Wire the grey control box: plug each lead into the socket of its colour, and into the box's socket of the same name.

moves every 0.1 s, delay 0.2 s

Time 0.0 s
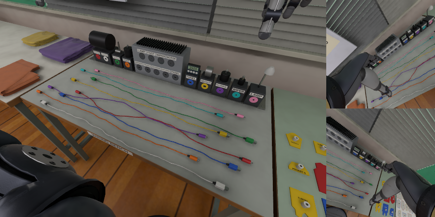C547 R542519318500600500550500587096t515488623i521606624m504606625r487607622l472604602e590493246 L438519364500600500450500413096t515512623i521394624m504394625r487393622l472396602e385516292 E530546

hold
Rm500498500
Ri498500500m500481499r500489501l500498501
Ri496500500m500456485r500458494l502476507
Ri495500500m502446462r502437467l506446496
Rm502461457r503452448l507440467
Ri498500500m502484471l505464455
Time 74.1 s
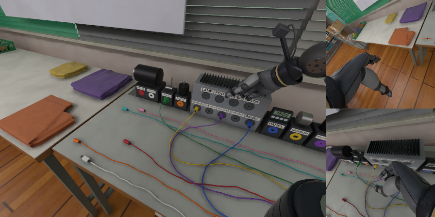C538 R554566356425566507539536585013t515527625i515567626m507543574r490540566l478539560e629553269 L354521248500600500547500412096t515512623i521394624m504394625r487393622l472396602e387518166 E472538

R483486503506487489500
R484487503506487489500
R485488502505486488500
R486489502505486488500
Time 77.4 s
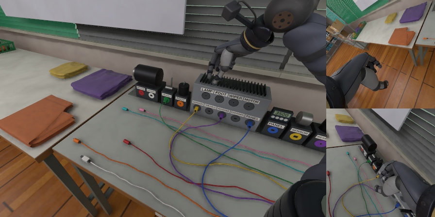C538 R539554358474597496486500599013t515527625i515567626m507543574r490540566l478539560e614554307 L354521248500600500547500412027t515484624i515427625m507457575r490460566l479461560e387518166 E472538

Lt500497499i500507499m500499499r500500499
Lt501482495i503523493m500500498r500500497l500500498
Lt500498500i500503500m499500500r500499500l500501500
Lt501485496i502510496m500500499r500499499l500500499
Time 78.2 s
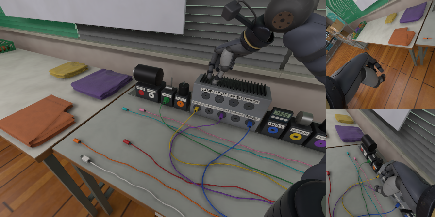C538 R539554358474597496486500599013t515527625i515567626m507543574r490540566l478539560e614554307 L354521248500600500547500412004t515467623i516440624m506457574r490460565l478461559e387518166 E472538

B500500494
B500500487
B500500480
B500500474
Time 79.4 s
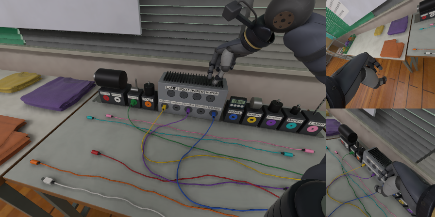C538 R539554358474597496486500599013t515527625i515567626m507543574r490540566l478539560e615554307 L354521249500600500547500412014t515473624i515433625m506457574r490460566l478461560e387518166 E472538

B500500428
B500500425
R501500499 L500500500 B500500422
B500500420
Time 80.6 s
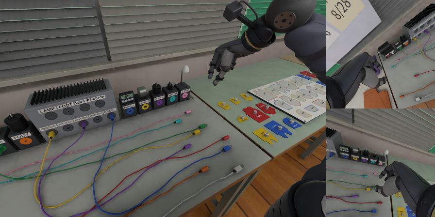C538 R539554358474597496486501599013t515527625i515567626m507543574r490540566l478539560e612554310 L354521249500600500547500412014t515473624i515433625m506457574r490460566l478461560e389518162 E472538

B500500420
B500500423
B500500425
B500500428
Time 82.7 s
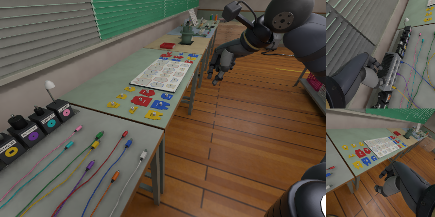C538 R539554358474597496486500599013t515527625i515567626m507543574r490540566l478539560e615554307 L354521248500600500547500412014t515473624i515433625m506457574r490460566l478461560e387518166 E472538

E560506
E593508
E618510
E628511
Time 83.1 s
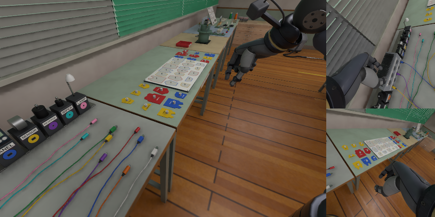C539 R557554351474597500501500600013t515527625i515567626m507543574r490540566l478539560e625554289 L358520269500600500533500406014t515473624i515433625m506457574r490460566l478461560e379518183 E480539

E622511
E599509
E564506
hold
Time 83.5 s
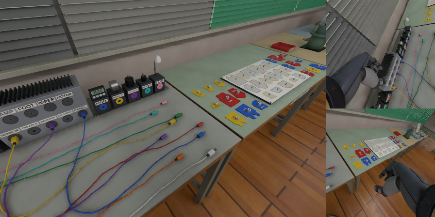C542 R610553305478597513551500586013t515527625i515567626m507543574r490540566l478539560e638553218 L397519335500600500481500402014t515473624i515433625m506457574r490460566l478461560e372517250 E511542

hold
hold
hold
hold
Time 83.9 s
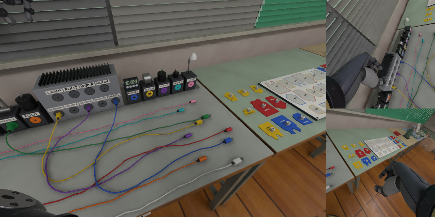C543 R621552286480597516564500576013t515527625i515567626m507543574r490540566l478539560e634552196 L416519350500600500466500406014t515473624i515433625m506457574r490460566l478461560e377517271 E520543

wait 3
L501501501501501500500
L501502503502502499500
L502503505503503498500
L504504507504503498500
L505504509505504498500
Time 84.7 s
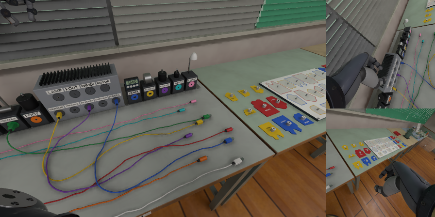C543 R621552286480597516564500576013t515527625i515567626m507543574r490540566l478539560e634552196 L416520351501600502464502407014t515473624i515433625m506457574r490460566l478461560e376518271 E520543

L506505511506506497500
L508506512508507496500
L509506513510507496500
L511505514511508496500
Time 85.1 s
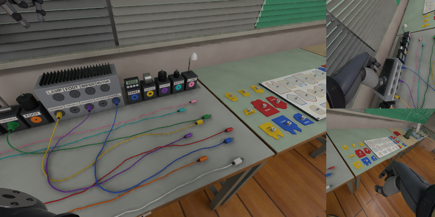C543 R621552286480597516564500576013t515527625i515567626m507543574r490540566l478539560e634552196 L419522356505599510457511410014t515473624i515433625m506457574r490460566l478461560e375522273 E520543

L513505515512508495500
L516504515513509494500
L517502515515509493500
L519500514517509492500
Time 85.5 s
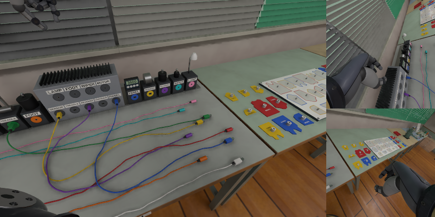C543 R621552286480597516564500576013t515527625i515567626m507543574r490540566l478539560e634552196 L425524363514596525449529419014t515473624i515433625m506457574r490460566l478461560e372531277 E520543

L521498513518509492500
L522495511520509491500
L524491509521509490500
L524487507523509489500
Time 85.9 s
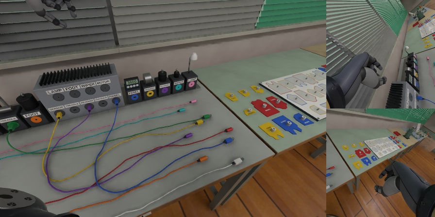C543 R621552286480597516564500576013t515527625i515567626m507543574r490540566l478539560e634552196 L434523369529584546443553437014t515473624i515433625m506457574r490460566l478461560e371545283 E520543

L523484503524508488500
L522480500526506486500
L518475499528503485500
L507468501532497485500
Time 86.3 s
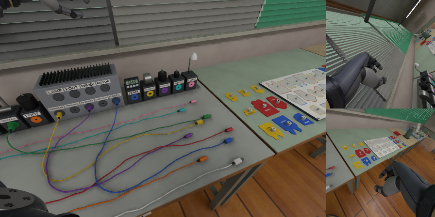C543 R621552286480597516564500576013t515527625i515567626m507543574r490540566l478539560e634552196 L446514372550553568451583473014t515473624i515433625m506457574r490460566l478461560e376567292 E520543

L493465506535489487500
L480465510535482491500
L474468509534478494500e513516509
L474471504533477497500e511512507
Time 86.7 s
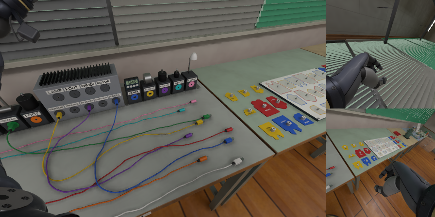C543 R621552286480597516564500576013t515527625i515567626m507543574r490540566l478539560e634552196 L445500375548510587467594508014t515473624i515433625m506457574r490460566l478461560e382579298 E520543

L478474497533477500500e511511508
L483476489534477501500e512511509
L489481482535477503500e513511509
L498486476535478506500e513511508
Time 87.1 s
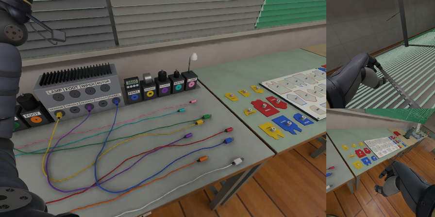C543 R621552286480597516565500576013t515527625i515567626m507543574r490540566l478539560e634552196 L434486375516463591461583541014t515473624i515433625m506457574r490460566l478461560e387585301 E520543

L507492471536479508500e513510508
L516499468536481510500e514509508
L526507467535483512500e514509508
L539515469534486514500e516508511
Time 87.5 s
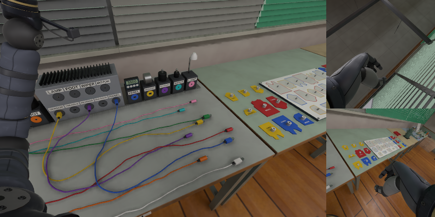C543 R621552286480597516564500576013t515527625i515567626m507543574r490540566l478539560e634552196 L435479361496417556435544562014t515473624i515433625m506457574r490460566l478461560e394591305 E520543

L555523472531491517500e520506514
L573529475527497520500e525504518
L590533473524504523500e532501523
L602537467522508525500e537496527
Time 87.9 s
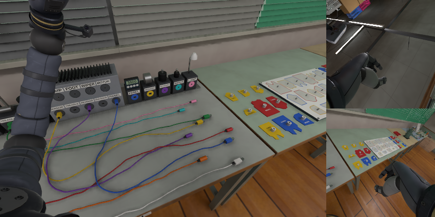C543 R621552286480597516564500576013t515527625i515567626m507543574r490540566l478539560e634552196 L454486348509402518421504562014t515473624i515433625m506457574r490460566l478461560e400594309 E520543

L605540459521510526500e539491527
L601543453522510528500e540487527
L593548449525509528500e540482525
L584552447527508528500e539478523
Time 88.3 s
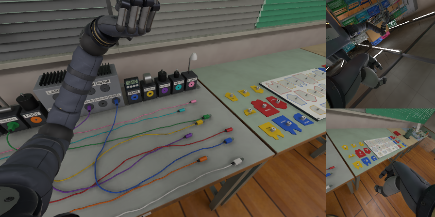C543 R621553286480597516565501576013t515527625i515567626m507543574r490540566l478539560e634552196 L498503331543411482436456563014t515473624i515433625m506457574r490460566l478461560e416594320 E520543

L574556448528507528500e539475520
L564560451529506528500e539472518
L554561457531505526500e538471515
L545561465532503524500e537470512
